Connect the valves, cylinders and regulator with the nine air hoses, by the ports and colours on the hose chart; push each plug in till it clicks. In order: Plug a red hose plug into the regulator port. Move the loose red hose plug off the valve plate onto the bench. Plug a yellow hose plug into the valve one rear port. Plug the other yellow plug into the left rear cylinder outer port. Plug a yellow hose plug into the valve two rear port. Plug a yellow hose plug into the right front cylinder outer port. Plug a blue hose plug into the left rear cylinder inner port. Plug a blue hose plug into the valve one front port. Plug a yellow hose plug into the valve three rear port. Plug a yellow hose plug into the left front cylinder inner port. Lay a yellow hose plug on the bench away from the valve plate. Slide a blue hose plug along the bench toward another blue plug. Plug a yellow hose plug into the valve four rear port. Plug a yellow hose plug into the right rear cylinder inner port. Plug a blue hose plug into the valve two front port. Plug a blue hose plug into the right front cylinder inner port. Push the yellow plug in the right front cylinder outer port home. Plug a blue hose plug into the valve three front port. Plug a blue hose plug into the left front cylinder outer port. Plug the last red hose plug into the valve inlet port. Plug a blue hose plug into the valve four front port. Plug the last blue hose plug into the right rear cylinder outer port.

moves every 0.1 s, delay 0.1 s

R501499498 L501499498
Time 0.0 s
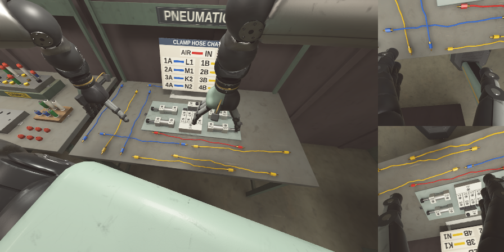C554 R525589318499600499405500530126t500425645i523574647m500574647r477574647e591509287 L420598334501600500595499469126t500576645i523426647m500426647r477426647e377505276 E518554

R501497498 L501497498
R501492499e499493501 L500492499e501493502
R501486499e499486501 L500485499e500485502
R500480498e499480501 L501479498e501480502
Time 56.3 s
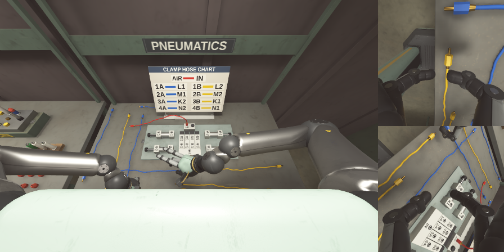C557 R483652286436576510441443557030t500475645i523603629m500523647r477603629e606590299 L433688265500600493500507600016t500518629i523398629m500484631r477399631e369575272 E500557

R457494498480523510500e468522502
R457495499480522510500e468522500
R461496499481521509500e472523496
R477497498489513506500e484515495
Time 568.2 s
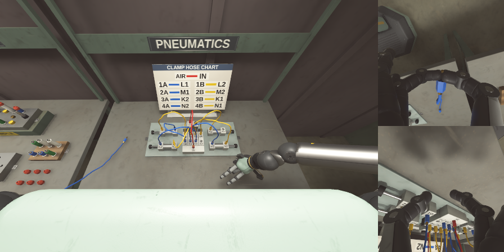C557 R564679298473595517436496423029t500476645i523602629m500522647r477603629e642564267 L347654234503600506407500537000t500510628i523422645m500494630r477422645e374532186 E500557

L538531492499494501500e502515493
L539533503498495501500e494520503
L540534508497496501500e488524511
L540533509497497501500e486526515
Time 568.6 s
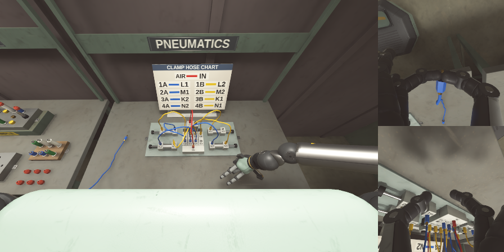C557 R564679298473595517436496423029t500476645i523602629m500522647r477603629e642564267 L364669232501600504404500528000t500510628i523422645m500494630r477422645e376538182 E500557

L541531510498498501500e485526518
Re500500500 L541528511499498501500e486526520
L534519510499499500500e488520519
L524511508499500500500e486509523
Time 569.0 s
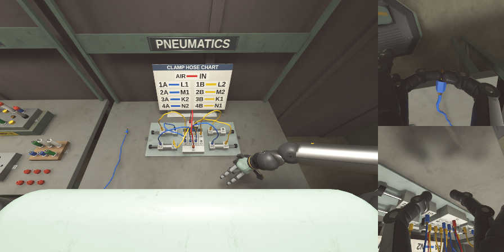C557 R564679298473595517436496423029t500476645i523602629m500522647r477603629e642564267 L381682236500600501403499525000t500510628i523422645m500494630r477422645e370549189 E500557

L519507507e475492549
L520508507e473490564
L528509510500501500500e478501566
L538509517500502500500e485514571
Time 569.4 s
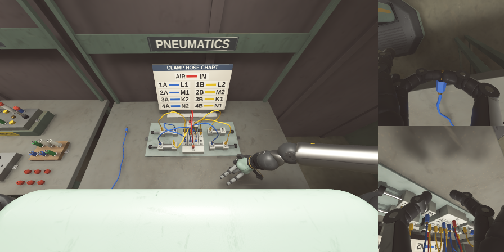C557 R564679298473595517436496423029t500476645i523602629m500522647r477603629e642564267 L390686240500600500403500525000t500510628i523422645m500494630r477422645e361550208 E500557

R495497496497505503500 L546508520500503500500
R484492490491513509500 L549507521501503500500e501529572
R477489486486518513500 L549506521501503500500e507533561
R475488485484519513500 L550506520501504500500e511537548
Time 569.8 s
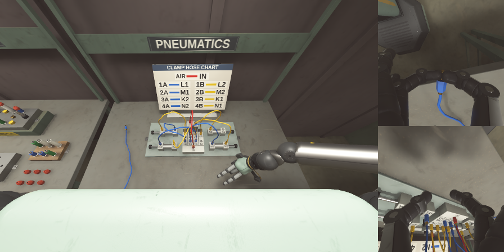C557 R559677295467593513428483433029t500476645i523602629m500522647r477603629e642564267 L410690249500600500404500529000t500510629i523422645m500494630r477422645e357558239 E500557

R474489485483519512500 L550504519501506499500e516539539
R474489486483518512500 L548502516501508498500
R474490485481518511500 L547500516502510498500
R474491486480518510500 L547498514502512497500
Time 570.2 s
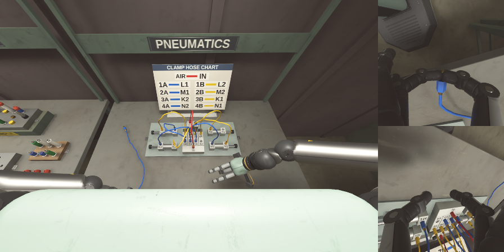C557 R547672289452588501418456463029t500476645i523602629m500522647r477603629e641565269 L431692257502600501407501538000t500510629i523422645m500494630r477422645e363574258 E500557

R472494487479518510500 L547497512503513497500
R471497489479517510500 L547496511503513497500
R471500489478516508500 L547495510503514497500e537524540
R470502491478516507500 L546495510503514497500
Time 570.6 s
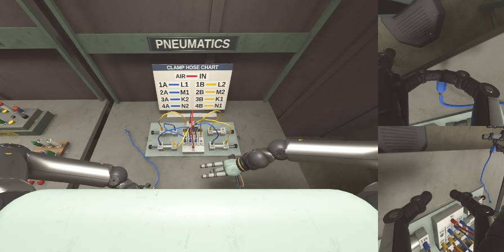C557 R535670284439579489421439502029t500476645i523602629m500522647r477603629e638568273 L452691263507600504416503555000t500510629i523422645m500494630r477422645e374587274 E500557

R469503491477515507500 L547496511504514497500
R470503491476514506500e485517517 L547496511504513498500
R470503490475514505500e483518517 L548495510504514498500
R470503490475513505500 L547495510504514498500
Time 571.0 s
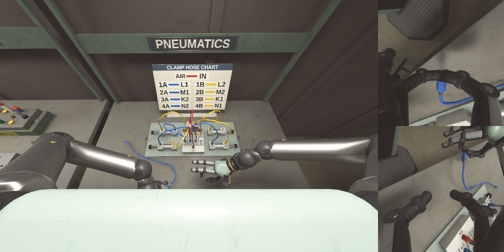C557 R521671279429567477431441541029t500476645i523602629m500522647r477603629e632576280 L473689267512599507430503571000t500510629i523422645m500494630r477422645e393596289 E500557

R469503490475512504500 L547495509504514497500e547510522
R469503491475511503500 L547496509505513497500e546506520
R476503493480508503500 L535497507504510498500e535504513
R488501496 L517497503e517501505
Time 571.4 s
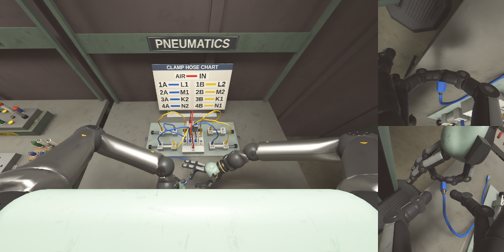C557 R508672275421552468443459571029t500476645i523602629m500522647r477603629e624585285 L493687272517598511445500584000t500510629i523422645m500494630r477422645e413601299 E500557

R497499499498501500500
L499499498
hold
R499500499
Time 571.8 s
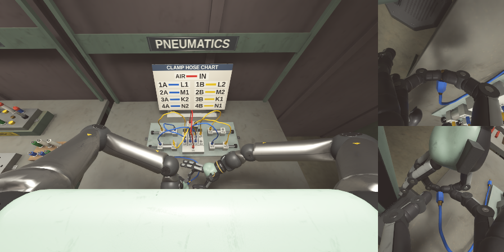C557 R506673275420550467445462574029t500476645i523602629m500522647r477603629e622587286 L495687273518598511447500585000t500510629i523422645m500494630r477422645e417602300 E500557

hold
R499501499 L498500500
hold
L499499499500501500500
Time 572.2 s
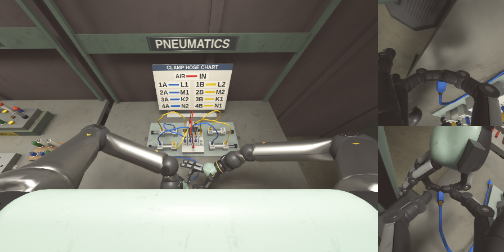C557 R506673275420550467445462574029t500476645i523602629m500522647r477603629e622588286 L495687273517598511447500585000t500510629i523422645m500494630r477422645e417602300 E500557

hold
hold
R495511500507499505500
R490522501514497510500
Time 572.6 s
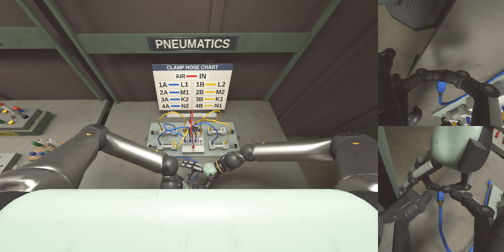C557 R506673275420550467445460574029t500476645i523602629m500522647r477603629e622588286 L495687273518598511448500585000t500510629i523422645m500494630r477422645e417602300 E500557

R489526501517497512500
R489524502516497511500
R494515500510499506500
hold
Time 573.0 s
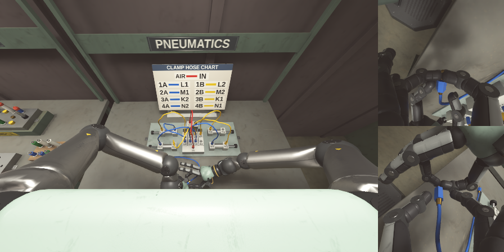C557 R501684276414543474450437559029t500476645i523602629m500522647r477603629e617596284 L495687273518598511448500585000t500510629i523422645m500494630r477422645e417602300 E500557

R499500499
R499499499
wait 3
R500499499
hold
hold
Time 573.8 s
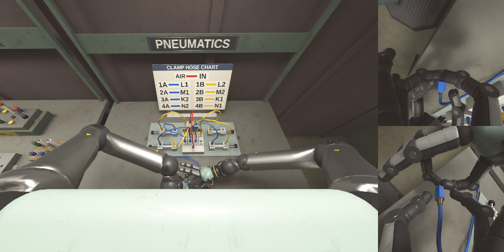C557 R501684276413543475451436559029t500476645i523602629m500522647r477603629e617597283 L495687273518598511448500585000t500510629i523422645m500494630r477422645e417602300 E500557

R499499499
hold
Rt500503500m500497500
Rt500507500m500493500
Rt500510500m500490500
Rt500503499i500500501m500495498
Rt500513495i500498502m500480491r500496504
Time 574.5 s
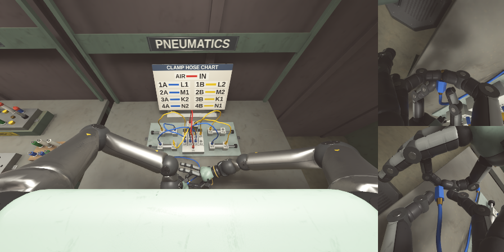C557 R501684276413543475451436559016t500482645i523603629m500515647r477603629e617597283 L495687273518598511448500585000t500510629i523422645m500494630r477422645e417602300 E500557

Rt500523488i500495505m500467480r500494505
Rt500531482i500494505m500460471r500494505 L499500499
Ri500494505m500462473r500494505
Rt500530483i500494505m500461473r500494505
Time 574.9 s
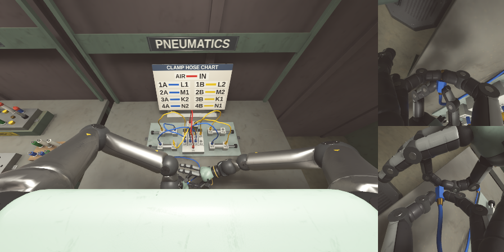C557 R501684276413543475451436559008t500485643i523598633m500510644r477597634e617597283 L495687273518598511448500585000t500510629i523422645m500494630r477422645e417602300 E500557

Ri500494505r500493505
Ri500493505
hold
Rm500461472r500495503
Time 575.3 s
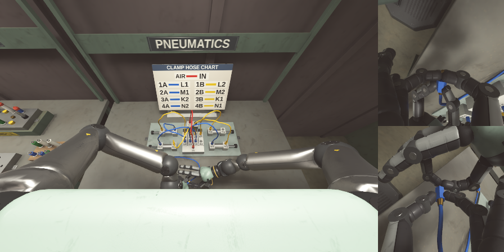C557 R501684276413543475451436559008t500485643i523591639m500510644r477590639e617597283 L495687273518598511448500585000t500510629i523422645m500494630r477422645e417602300 E500557

Ri500497502r500495503 Lt500491494m500515490
Lt500500501m500501500
Ri500497502r500496502 Lt500501500m500500501
Ri500499501 Lm500499500
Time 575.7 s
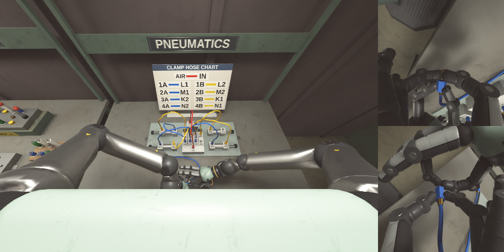C557 R501684276413543475451436559008t500485643i523587641m500510644r477585642e617597283 L495687273518598511448500585000t500511629i523422645m500494630r477422645e417602300 E500557

Lt500501499
Ri500501499r500497501 Lt500501499m500498499
Lt500505500i500498499m500494500r500498499
Ri500502498r500497501 Lt500509500i500487493m500490500r500488493
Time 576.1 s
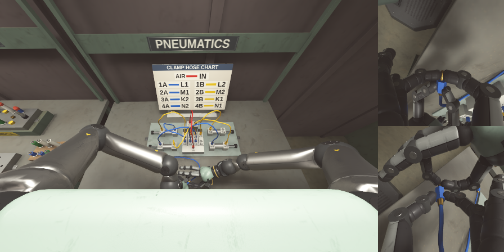C557 R501684276413543475451436559008t500485643i523585642m500510644r477581644e617597283 L495687273518598511448500585002t500512628i523422645m500492630r477421645e417602300 E500557

Rr500497501 Lt500509501i500483490m500492501r500484491
Lt500504500i500484489m500496500r500484490
Lt500499500i500487491m500499500r500487491
Li500491493r500491493
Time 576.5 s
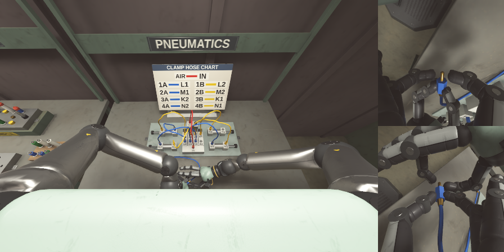C557 R501684276413543475451436559008t500485643i523583643m500510644r477578645e617597283 L495687273518598511448500585017t500519629i523406635m500484630r477405635e417602300 E500557

hold
Li500498498
L495499497i500496496
L487498494i500496496r500499499
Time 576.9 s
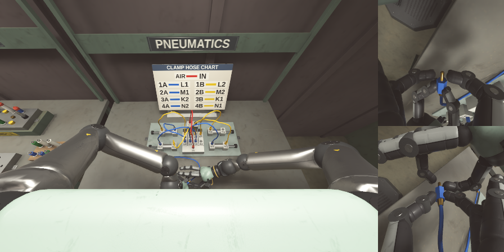C557 R501684276413543475451436559007t500485643i523583643m500510644r477578645e617597283 L494687272518598511448500585015t500517629i523400632m500484630r477398630e416601300 E500557

R502499501502499500500 L476497493500502501500
R506497504505498499500 L466496497500504502500i500497498
R509496506511495498500 L458494503500506503500
R510496508520491497500e505483510 L450493507499508504500i500497497
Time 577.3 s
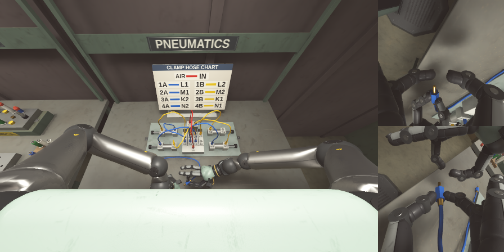C557 R503684277414545475449433554007t500485643i523583643m500510644r477578645e618596284 L483685271516598510451499587015t500517629i523399631m500484630r477398629e407599298 E500557

R509495509526488497500 L446492509499509504500
R509495510528486496500 L444493510499510505500i500499499
R509496508527485495500 L445493510499510505500
R510495508526484495500 L445493509498509504500e456463469
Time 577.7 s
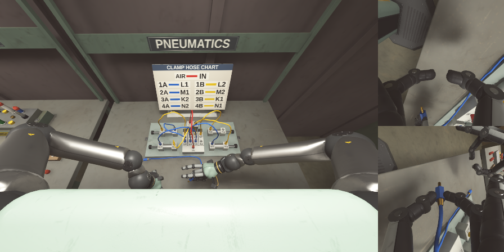C557 R508682282421558479439422516007t500485643i523583643m500510644r477578645e620589287 L460682275511599507464497593015t500517629i523397629m500484630r477398629e386585290 E500557

R510495508525483495500 L445492508498509504500
R509496508524483494500 L446492508498510504500
R509495508524482494500e497484512 L446493508498510504500
R509495508523480493500e495483514 L446493509498510504500
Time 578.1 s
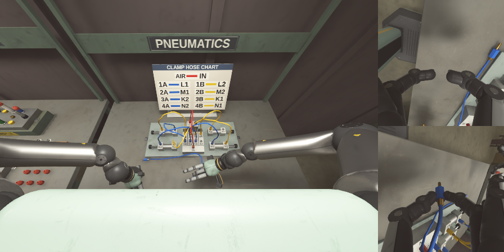C557 R512681286431571484435430471007t500485643i523583643m500510644r477578645e621582291 L436679280506600504478498598015t500517629i523397629m500484630r477398629e368570274 E500557

R509496509522480493500 L446493509498510504500
R509496509521480493500e497493506 L446493509498510504500
R510496509521478492500e497494506 L457495506498508504500
R509496507520478492500e494491510 L481497501
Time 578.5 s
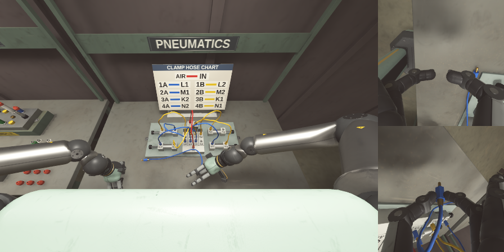C557 R517679290443581490445453431007t500485643i523583643m500510644r477578645e620577295 L413676284501600501493500600015t500517629i523397629m500484630r477398629e360560256 E500557

R510496508519478491500
R510496509518476491500
R510496511516476490500
R510496513515476490500
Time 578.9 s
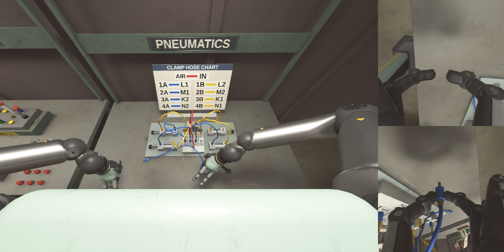C557 R521678295456590496470481406007t500485643i523583643m500510644r477578645e617572300 L410676284500600500495500600015t500517629i523397629m500484630r477398629e359559253 E500557

R508496521513480491500e490493511 L500499499
R506497531508488495500
R505498538503494498500 L501499499
R504499542501498499500
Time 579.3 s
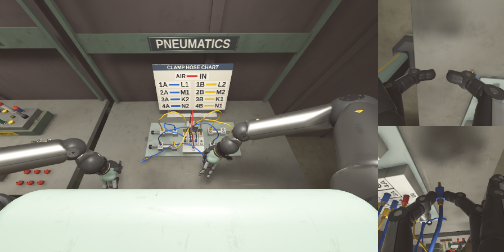C557 R524677306466594501493498400007t500485643i523583643m500510644r477578645e613568304 L410676284500600500495500600015t500517629i523397629m500484630r477398629e359559254 E500557

R504499543
R503499541
R503499541
R503499541e487494510
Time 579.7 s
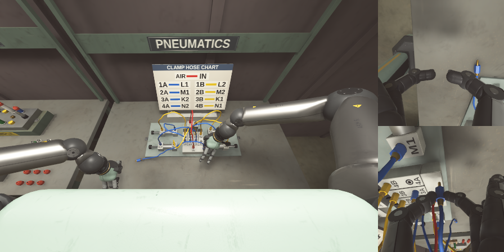C557 R525677325466594501495499400007t500485643i523583643m500510644r477578645e610566307 L410676284500600500495500600015t500517629i523397629m500484630r477398629e359559253 E500557

R500502535
R494507525
R493509513
R497504504
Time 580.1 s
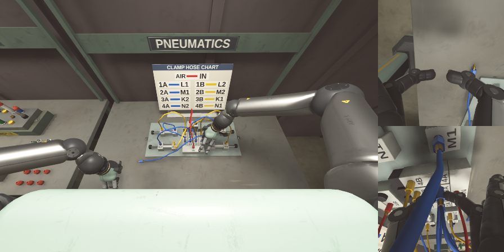C557 R524679339466594501495499400007t500485643i523583643m500510644r477578645e603565311 L410676284500600500495500600015t500517629i523397629m500484630r477398629e359559253 E500557

hold
hold
hold
hold
